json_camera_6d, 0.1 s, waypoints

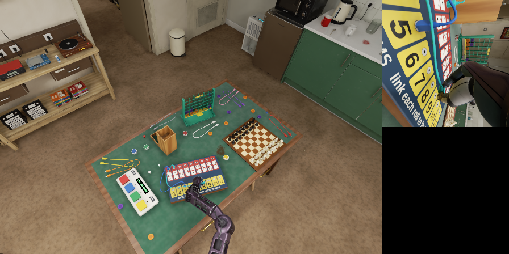R 76 378 1448, 65 25 72, -32 -77 55, 0, tips 12 31 104, 14 50 106, 5 37 54, -8 34 48, -18 33 44. Base. Camera 1472, 0 -59 -81
{"arm": {"position": [0.076, 0.378, 1.448], "rotation": [-0.689, 0.588, 0.424, -0.317, -0.771, 0.553], "gripper": 0.000, "thumb": [0.012, 0.031, 0.104], "index": [0.014, 0.050, 0.106], "middle": [0.005, 0.037, 0.054], "ring": [-0.008, 0.034, 0.048], "little": [-0.018, 0.033, 0.044]}, "base": [0.000, 0.000, 0.000]}

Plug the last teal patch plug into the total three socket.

{"arm": {"position": [0.046, 0.338, 1.395], "rotation": [-0.800, 0.487, 0.350, -0.262, -0.809, 0.526], "gripper": 0.000, "thumb": [0.014, 0.039, 0.102], "index": [0.015, 0.041, 0.103], "middle": [0.005, 0.038, 0.054], "ring": [-0.009, 0.035, 0.048], "little": [-0.017, 0.033, 0.044]}, "base": [0.000, 0.000, 0.000]}
